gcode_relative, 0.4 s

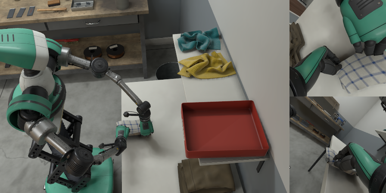R 366 -25 829, 4 46 -89, 6 88 46, 0, tips 13 37 125, 23 49 125, 1 50 127, -13 47 122, -28 49 109. L 501 -27 831, -2 46 -89, -6 88 46, 0, tips 16 -38 124, 19 -52 126, 4 -52 126, -13 -47 121, -28 -49 110. Base. Camera 520 -1016 2241, 0 67 -74, 100 -7 -6

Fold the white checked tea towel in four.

M100 (base) 0.1 0.0 0.0
